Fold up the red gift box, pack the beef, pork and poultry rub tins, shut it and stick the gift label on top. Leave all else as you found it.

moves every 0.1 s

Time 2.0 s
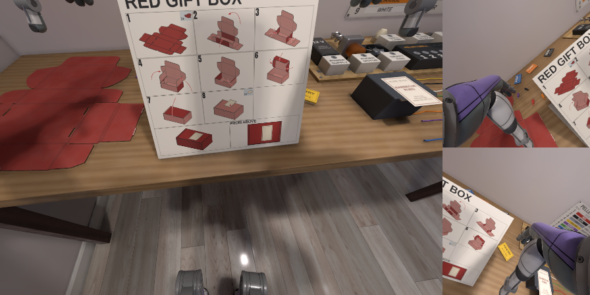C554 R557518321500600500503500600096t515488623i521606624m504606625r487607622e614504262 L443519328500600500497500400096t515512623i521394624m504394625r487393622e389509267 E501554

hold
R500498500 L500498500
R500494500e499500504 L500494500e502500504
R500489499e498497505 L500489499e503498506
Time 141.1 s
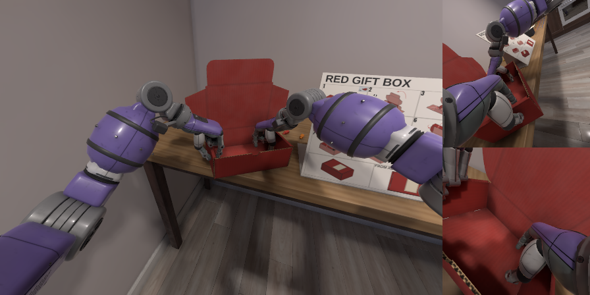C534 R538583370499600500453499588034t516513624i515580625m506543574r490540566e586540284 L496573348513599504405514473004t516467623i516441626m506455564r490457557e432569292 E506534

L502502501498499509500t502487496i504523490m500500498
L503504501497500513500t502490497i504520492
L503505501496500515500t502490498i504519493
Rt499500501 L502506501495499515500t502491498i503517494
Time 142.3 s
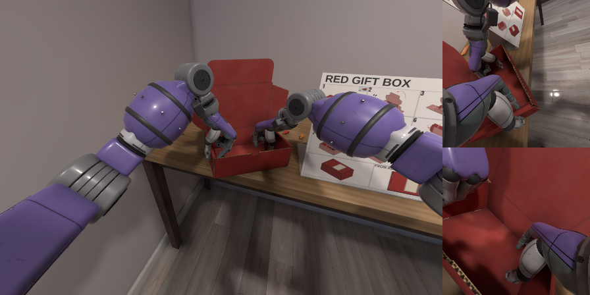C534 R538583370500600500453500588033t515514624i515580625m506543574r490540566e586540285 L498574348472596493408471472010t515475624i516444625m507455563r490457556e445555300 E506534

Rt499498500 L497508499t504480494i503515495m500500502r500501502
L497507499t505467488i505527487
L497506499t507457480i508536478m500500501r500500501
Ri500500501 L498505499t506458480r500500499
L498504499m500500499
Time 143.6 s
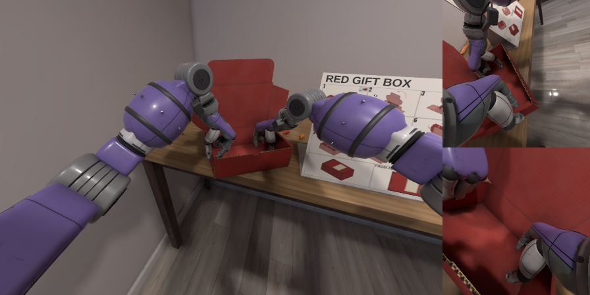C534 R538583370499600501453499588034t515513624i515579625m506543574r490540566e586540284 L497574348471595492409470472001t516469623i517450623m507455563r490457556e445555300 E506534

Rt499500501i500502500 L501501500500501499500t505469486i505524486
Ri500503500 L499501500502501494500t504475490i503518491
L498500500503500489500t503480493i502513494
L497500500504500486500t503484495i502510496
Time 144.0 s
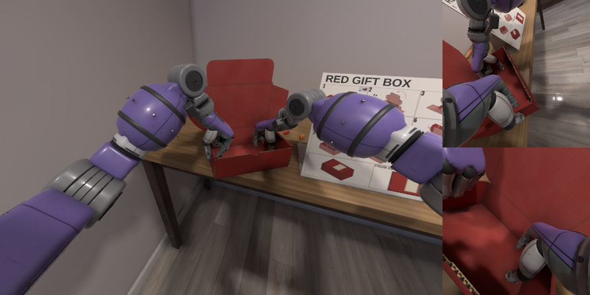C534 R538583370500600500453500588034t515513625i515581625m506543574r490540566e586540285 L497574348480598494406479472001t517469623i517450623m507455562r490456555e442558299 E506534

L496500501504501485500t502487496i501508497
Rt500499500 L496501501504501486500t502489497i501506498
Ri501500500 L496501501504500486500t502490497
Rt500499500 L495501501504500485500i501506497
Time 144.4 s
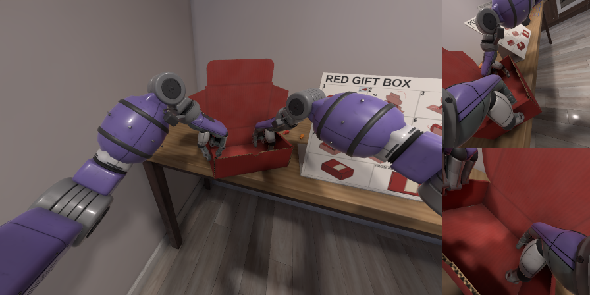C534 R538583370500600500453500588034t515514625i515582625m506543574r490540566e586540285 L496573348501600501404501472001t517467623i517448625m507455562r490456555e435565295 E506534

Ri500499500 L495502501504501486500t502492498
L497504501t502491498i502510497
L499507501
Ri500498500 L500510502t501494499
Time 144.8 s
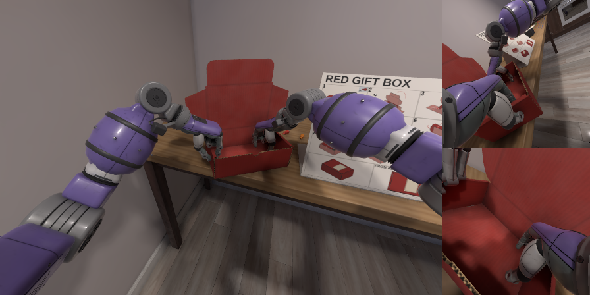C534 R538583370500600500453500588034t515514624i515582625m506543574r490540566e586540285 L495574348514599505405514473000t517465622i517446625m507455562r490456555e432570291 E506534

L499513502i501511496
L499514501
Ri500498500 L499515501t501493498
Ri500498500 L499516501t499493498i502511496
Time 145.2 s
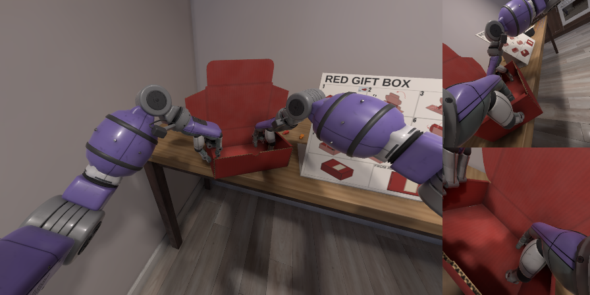C534 R538583370500600500453500588033t515514624i515581625m506543574r490540566e586540285 L496575348514599505405515473001t517466623i516447625m507454561r490456555e432571291 E506534

Rt500498500 L499516501
Ri500498500
hold
Ri501497500
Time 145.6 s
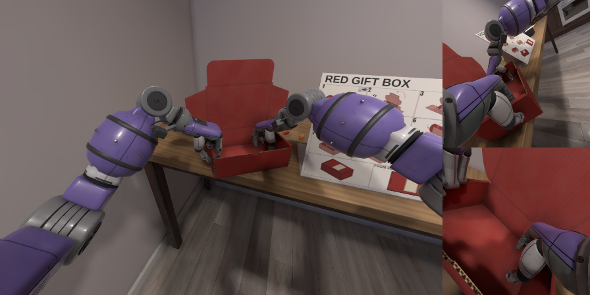C534 R538583370500600501453499588033t515514624i515581625m506543574r490540566e586540285 L496575348514599506405515473001t517467623i517447625m507454561r490456555e432571291 E506534

hold
hold
L499511501499500500500t499490498i501513495m500501502r500501501
L500507501500500500500t500483495i503519491m500501503
L501504501t500482494i504521490m500501502
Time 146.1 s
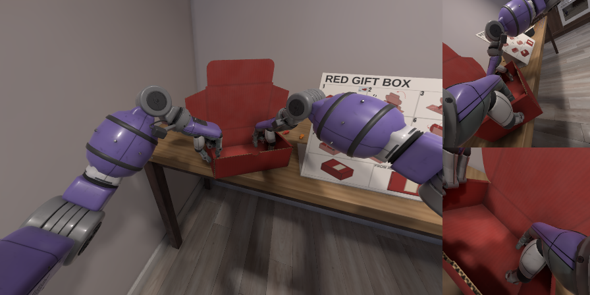C534 R538583370499600501453499588034t515513624i515580625m506543574r490540566e586540285 L496575348514599506405515474000t517466623i516447625m507455561r490457556e432571291 E506534

L501503501501500501500t501480493i504522490
L501502501505500501500
R501507499 L501502500509500502500
R501497499t501499501 L501503499511500503500
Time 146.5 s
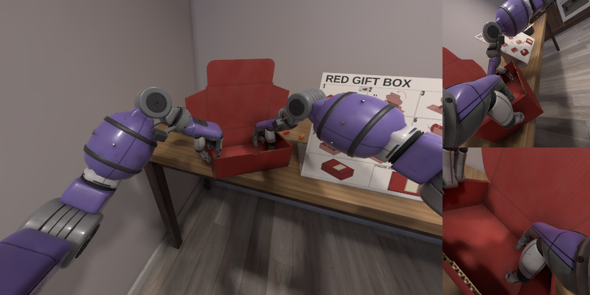C534 R538583370500600500453499588034t515513624i515580625m506543574r490540566e586540284 L496575348513598513405516475000t517467624i517448625m507455563r490457556e431572289 E506534

R501484499t501499501i500499501 L501503499511500503500
R499468499 L501503499512500503500e491504493
R497459498t500501500i500502500 L501503499511500503500
R496457495i500501499 L500503500507500502500
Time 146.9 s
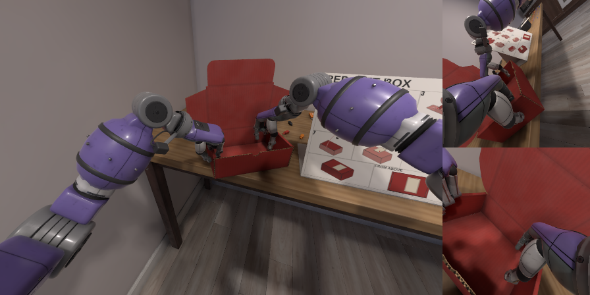C534 R537572369500600501453499588034t516512625i515579626m506543574r490540566e586535285 L496575347509595529404516477000t517467624i517448625m507455563r490457556e427574287 E506534

R497456491500501500500 L500503500
R502464477501504500500e518481489
R508472462502507501500e533485479 L500503501500501500500
R513478452502508501500e539489471 L497503502500503500500
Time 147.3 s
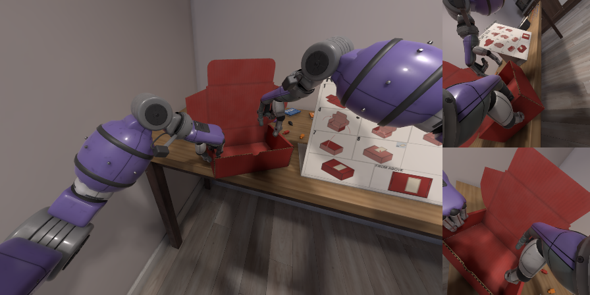C534 R538556360500600503458498591034t516513625i515580625m506543574r490540566e593527280 L496574347508595531404516478000t517467624i517448625m507455563r490457556e427574286 E506534

R514479449502508501500 L493502504500506500500
R513480449501508501500 L490503506500508501500
R512483450501509501500 L489503506500510500500t501484494i503519491r500499499
R513481451501509501500 L487502508500511500500t501482493i503521490
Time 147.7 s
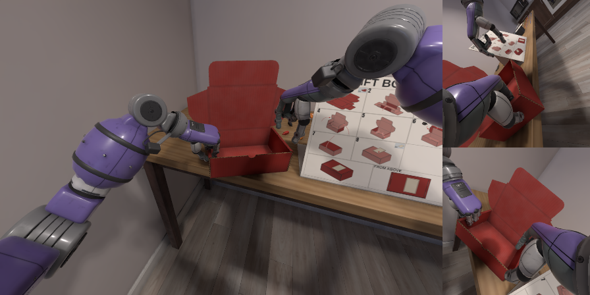C534 R543548339499600507470493595034t516513625i515580625m506543574r490540566e607525267 L493575349512595530402516489000t517466623i517448625m507455563r490457556e426573287 E506534

R514481450501508501500 L485502510500512501500t502481493i504522490
R515480451501507501500e520490468 L485503511500513501500
R517480452500507500500 L486503511500513500500
R523479455500505500500 L486502512500513500500
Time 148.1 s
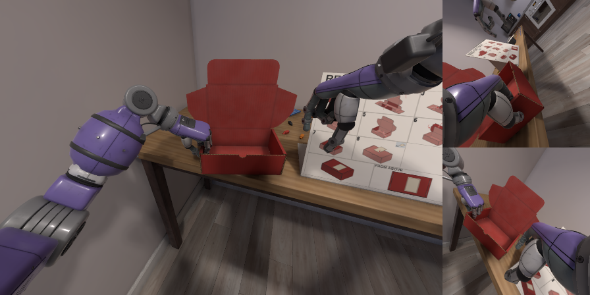C534 R550539318499600510481490598034t516513625i515580625m506543574r490540566e616521254 L487575353517595527402516507000t517466623i516447626m507455563r490456555e426569289 E506534

R529477459 L486503513500514501500
R532477461499501500500 L488503513500514501500
R529479464498501500500 L489503513500513501500
R518486477 L490502513500512501500
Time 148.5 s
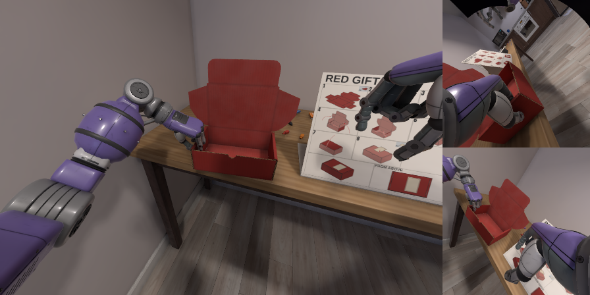C534 R562529301499599510484490598034t516513625i515580625m506543574r490540566e623521238 L482575358522595523405516526000t517466623i516447626m507455563r490456555e429562294 E506534

L491503512500511501500
L493503511500509500500
L494503509501507500500
L497503505501504501500
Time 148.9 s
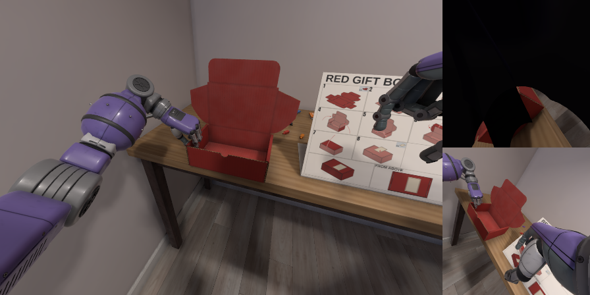C534 R564528299499600509484491598034t516513625i515580625m506543574r490540566e623521236 L480575362526595520409516539000t517466623i516447626m507455563r490456555e433555298 E506534

hold
hold
L499503501
hold
hold
R500500501
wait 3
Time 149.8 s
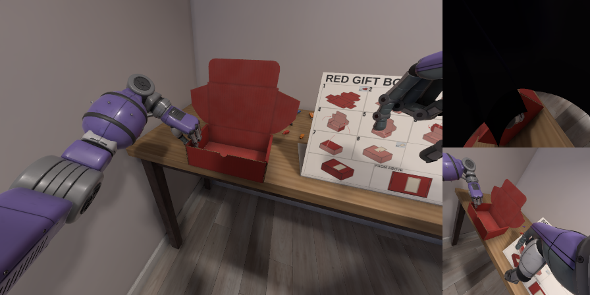C534 R564528299499600509484491598034t516513625i515580625m506543574r490540566e623521236 L479575362525595520410515540000t517466623i516447626m507455563r490456555e434554298 E506534

L499503501500502500500
L499503501500504500500
L499503501500506500500
L499502501500505501500t501482494i505523489
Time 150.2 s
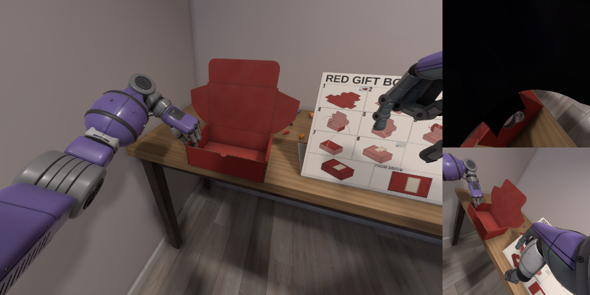C534 R564528299499600509484491598034t516513625i515580625m506543574r490540566e623521236 L479575362527595519412516545000t518466623i516447626m507455563r490456555e435552299 E506534

L500502501500503501500
R500500501
hold
hold
L500500500500500500500t499481493
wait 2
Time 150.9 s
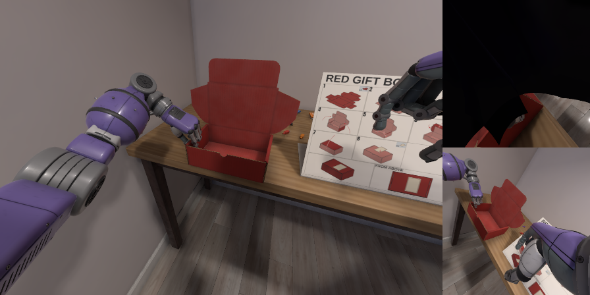C534 R564528299499600509484491598034t516513625i515580625m506543574r490540566e623521236 L479574362527595518413516547000t518466624i516447626m507455563r490456555e436550300 E506534

hold
Lt500484494i504520491
Lt500493498i502509497
Lt500501500i500499500
Lt500501500i500499500
Lt500502500i500499500
Lt500502500i500498500
Lt500504500i499495499
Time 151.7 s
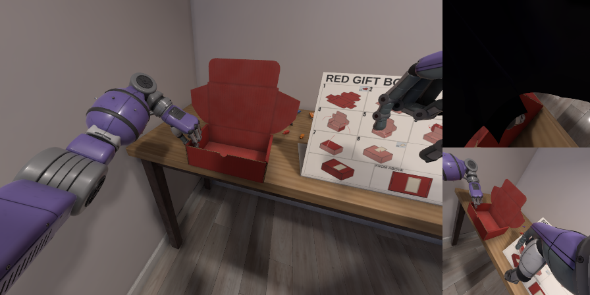C534 R564528299499600509484491598034t516513625i515580625m506543574r490540566e623521236 L479574362527595518413516547004t518469624i516445626m507455563r490456555e436551299 E506534

Lt498510500i498485498m500499504r500502504
Lt498514500i499482499m500500505r500503506
Lt498515500i499482500m500501508r500502507
Lt499509501i500490501m500501505r500501506
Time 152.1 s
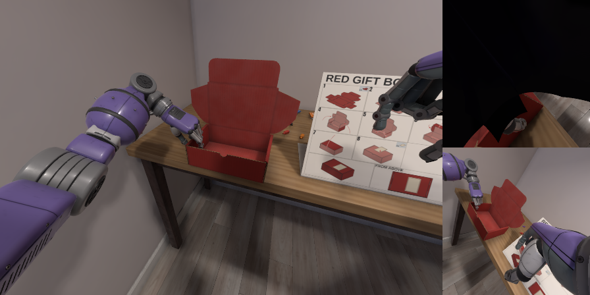C534 R564528299499600509484491598034t516513625i515580625m506543574r490540566e623521236 L479574362527595518413516547026t516482624i515427625m507455567r490459561e436550300 E506534

Lt499503501m499500506r500501505
Lt500499500m499500505
Lt500498500m499500505
Lm500500506
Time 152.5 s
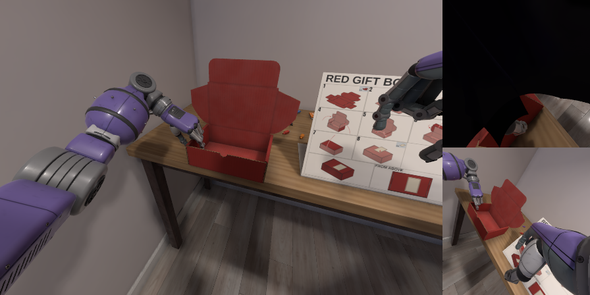C534 R564528299499600509484491598034t516513625i515580625m506543574r490540566e623521236 L479574362527595518413516547030t515484624i515422626m506457571r490460566e436550300 E506534

Lm500500507
Lm500499507
L501497501m500499507
L500490501m500498507
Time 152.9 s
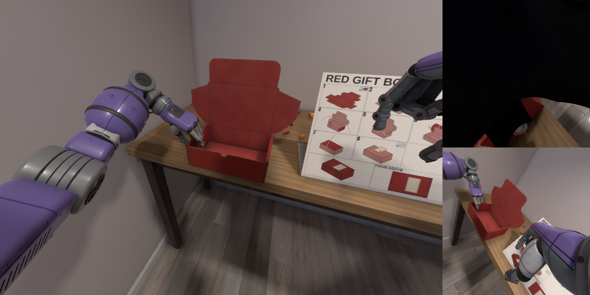C534 R564528299499600509484491598034t516513625i515580625m506543574r490540566e623521236 L479572362527595518413516547029t515484625i515422626m506457578r490460566e436550300 E506534

L501482501499499501500
L500476500500497500500m500499498
L500471498500493500500m500500496
L500468496499487500500
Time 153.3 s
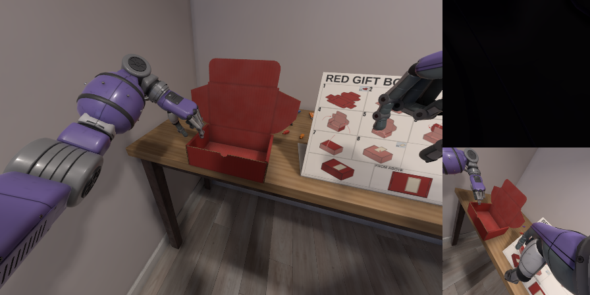C534 R564528299499600509484491598034t516513625i515580625m506543574r490540566e623521236 L479562362525595520410515540030t515484625i515422626m506456576r490460566e436546300 E506534

L500474492497484500500m500500498
L500484486495483500500m500501498
L500492482494482500500
L501495481493482500500
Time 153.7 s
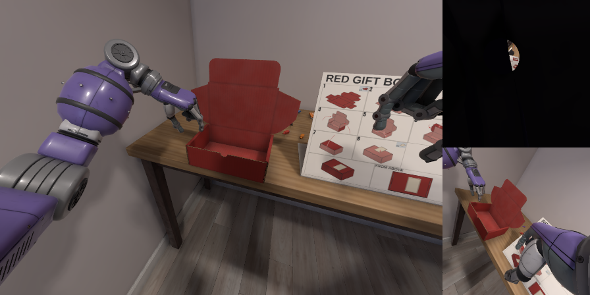C534 R564528299499600509484491598034t516513625i515580625m506543574r490540566e623521236 L479555356519596519402517514029t515484625i515422626m506457574r490460566e429551297 E506534

L501496480493482499500
L500497480493483499500
L500497480493483499500
L500496480493483500500
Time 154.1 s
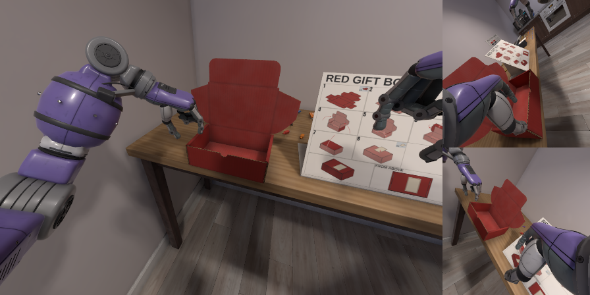C534 R564528299499600509484491598034t516513625i515580625m506543574r490540566e623521236 L479554347516598514402517487029t515484625i515422626m506457574r490460566e423558293 E506534

L500496481493483500500e486505491
L500496480493483499500
L501497480494483499500
L501498480494482500500
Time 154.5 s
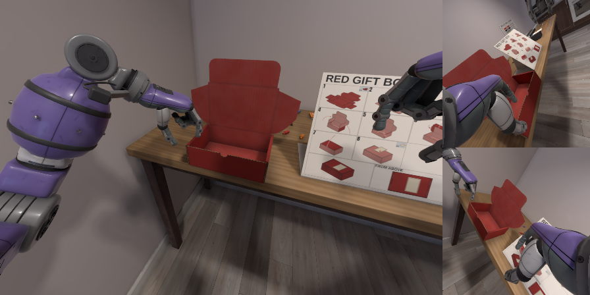C534 R564528299499600509484491598034t516513625i515580625m506543574r490540566e623521236 L479552338513599509409516461029t515484625i515422626m506457574r490460566e417560289 E506534

L503500480496482500500
L503501479498482500500
L504502478499481500500
L505503479499481500500
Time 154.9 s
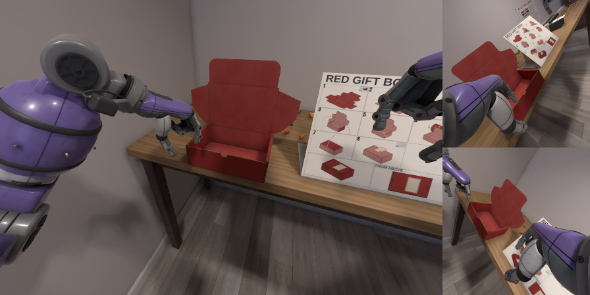C534 R564528299499600509484491598034t516513625i515580625m506543574r490540566e623521236 L481553329510599510424514437029t515484625i515422626m506457574r490460566e413562286 E506534

L506503479499482500500
L505503479500482500500e495496499
L505503479500482500500e492490500
L505503479500482500500e493486502
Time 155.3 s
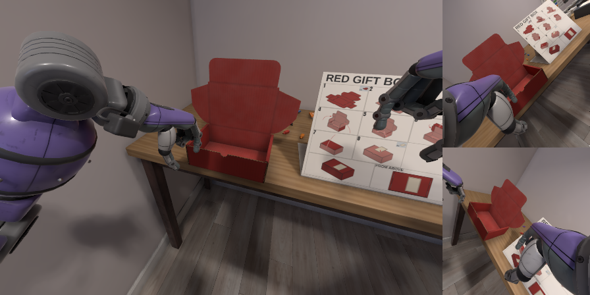C534 R564527299499600509484491598034t516513625i515580625m506543574r490540566e623521236 L483554320507599512443514419029t515484625i515422626m506457574r490460566e411561285 E506534

L503501486500488499500e497489502
L501500494499495500500e500495502
L500500499499499500500
hold
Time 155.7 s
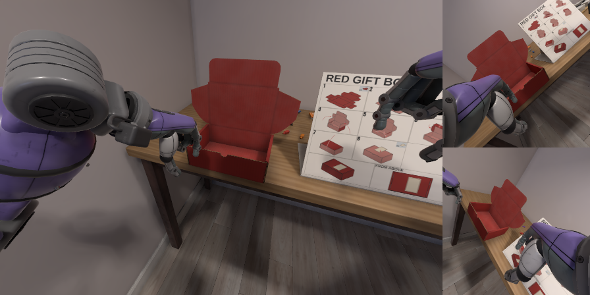C534 R564528299499600509484491598034t516513625i515580625m506543574r490540566e623520236 L483554318507599512450514415029t515484625i515422626m506457574r490460566e410558286 E506534

hold
R500497500e500500502 L500497500e500497500
R500491499e499499506 L500490500e501492499
R500483499501500500500e498494508 L500483500e502485498
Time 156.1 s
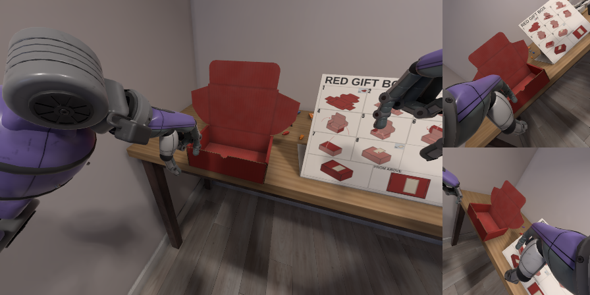C534 R564527299499600509483491598034t516513625i515580625m506543574r490540566e623523238 L483553318507599512449514415029t515484625i515422626m506457574r490460566e411559286 E506534

R500477500e497489510 L500477500e502479498
R500473500e495486512 L500473500501500500500e502476499
R500474500e495485510 L500473500e502477499
R500475500e496484508 L500475500e502478499
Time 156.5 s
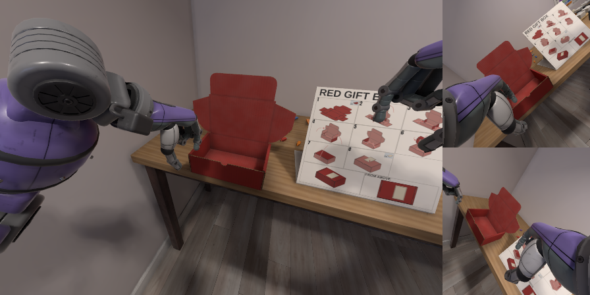C534 R564525301499599510484490598034t516513625i515580625m506543574r490540566e622527244 L484551320507599513449515415029t515484625i515422626m506457574r490460566e412558288 E506534

R500478500e497484506 L500478500e501479498
R500480500e497484504 L500480500e501480498
R500481500e497485504 L500481500e501481498
R500481500e497485504 L500481500e501481498
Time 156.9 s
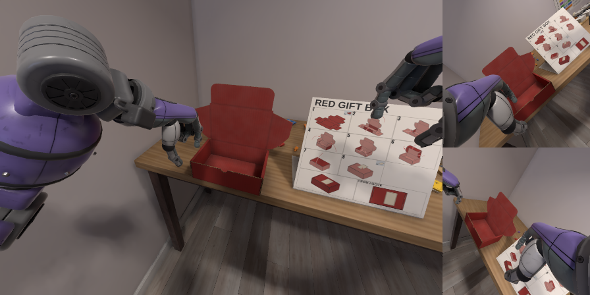C534 R565525303499600510484490598034t516513625i515580625m506543574r490540566e621528248 L484551322507599513449515415029t515484625i515422626m506457574r490460566e412558289 E506534

R500481500e497486504 L500482500e501481497
R500480501e496486505 L500481500e501481497
R500482501e496486505 L500482500e500481496
R500488501e498489502 L500487501499500500500e499485494
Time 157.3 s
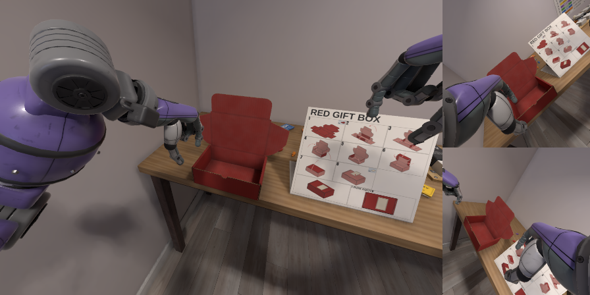C534 R565526305499600510484490598034t516513625i515580625m506543574r490540566e619531252 L484552324507599513449515415029t515484625i515422626m506457574r490460566e413559290 E506534

R500496501499500500500e498496502 L500495501
Re499501502 L500500500
hold
hold
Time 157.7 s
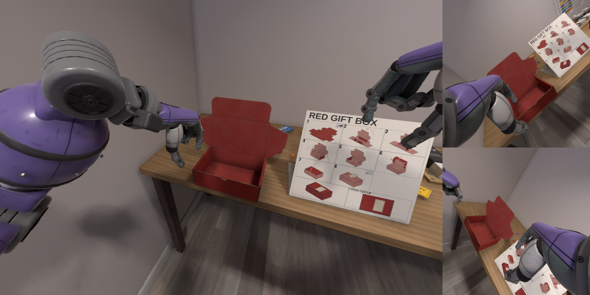C534 R565528306498600509484491598034t516513625i515580625m506543574r490540566e619532253 L484554325507599512449514415029t515484625i515422626m506457574r490460566e413559289 E506534

hold
hold
B500499501
B501496503
B503493505
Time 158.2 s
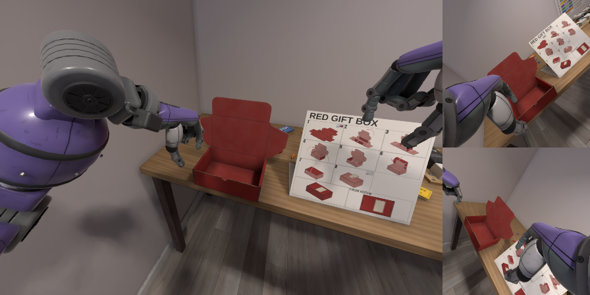C534 R565527306499600509484491598034t516513625i515580625m506543574r490540566e619532252 L484554325507599512449514415029t515484625i515422626m506457574r490460566e413559289 E506534

B504489507
B505486509
B506483511
B507481513
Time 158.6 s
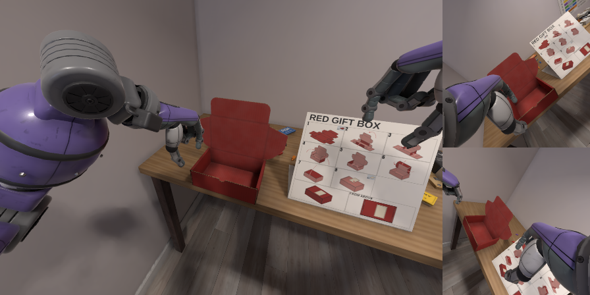C534 R565527306499600509484491598034t516513625i515580625m506543574r490540566e618532252 L484554325507599512449514415029t515484625i515422626m506457574r490460566e412559289 E506534

B508478515
B509475517
B510473519
R501500500 B511471520
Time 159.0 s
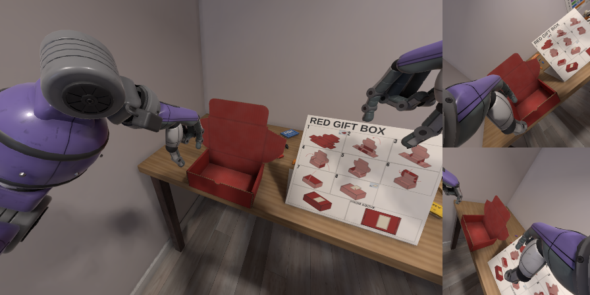C534 R565527306499600509484491598034t516513625i515580625m506543574r490540566e618532252 L484554325507599512449514415029t515484625i515422626m506457574r490460566e412559289 E506534

B512469522
B513466523
B513465524
B514463525
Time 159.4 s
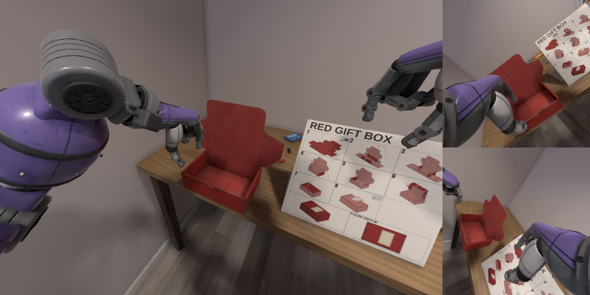C534 R565527306499600509484491598034t516513625i515580625m506543574r490540566e617532251 L484554325507599512449514415029t515484625i515422626m506457574r490460566e412559289 E506534

B515462526
B515461527
B515461527
B515460528
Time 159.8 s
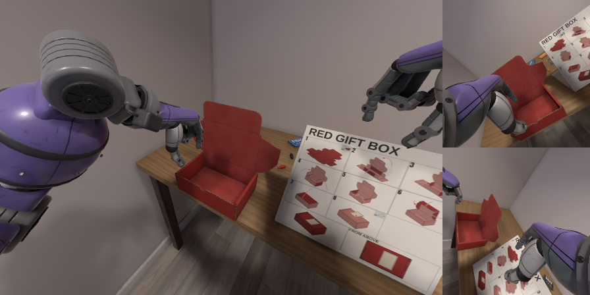C534 R565527306499600509484491598034t516513625i515580625m506543574r490540566e617532251 L484554325507599512449514415029t515484625i515422626m506457574r490460566e412559290 E506534

B515460528
B515461527
B516460528
B515460527
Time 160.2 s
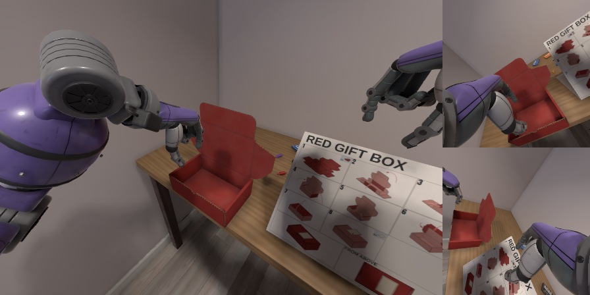C534 R565527306499600509484491598034t516513625i515580625m506543574r490540566e617532251 L484554325507599512449514415029t515484625i515422626m506457574r490460566e411559289 E506534

B514462526
B514463525
B514463525
B513466524
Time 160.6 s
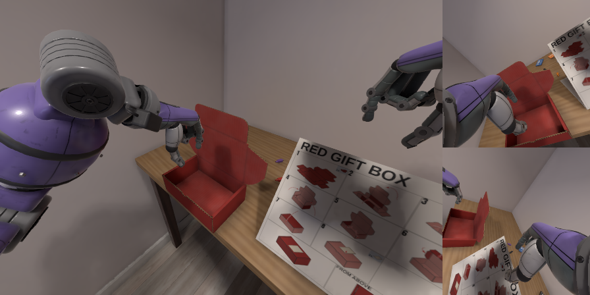C534 R565527306499600509484491598034t516513625i515580625m506543574r490540566e617532251 L484554325507599512449514415029t515484625i515422626m506457574r490460566e411559289 E506534

B513467523
B512469521
B510472520
B510473519
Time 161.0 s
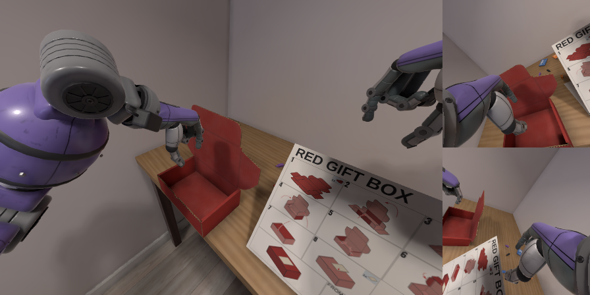C534 R565527306499600509484491598034t516513625i515580625m506543574r490540566e618532252 L484554325507599512449514415029t515484625i515422626m506457574r490460566e412559289 E506534

B509476516
B508479514
B507482513
B506484511
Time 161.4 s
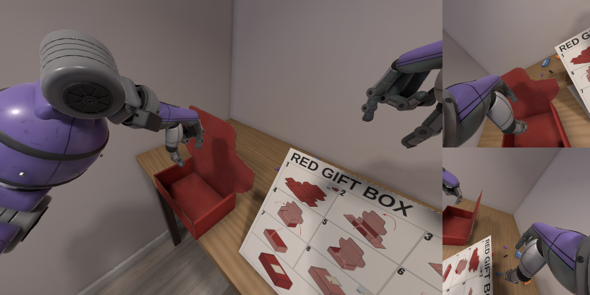C534 R565527306499600509484491598034t516513625i515580625m506543574r490540566e618532252 L484554325507599512449514415029t515484625i515422626m506457574r490460566e412559289 E506534

B504487509
B503490507
B502493504
B501497502
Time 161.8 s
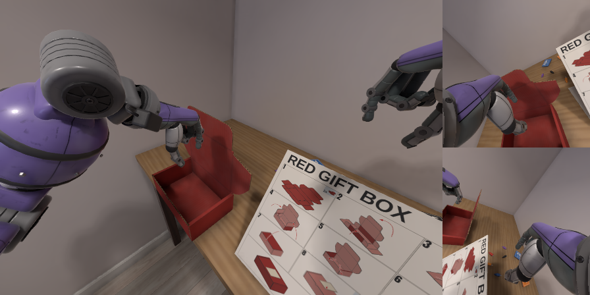C534 R565527306499600509484491598034t516513625i515580625m506543574r490540566e619532253 L484554325507599512449514415029t515484625i515422626m506457574r490460566e412559289 E506534

hold
hold
hold
hold
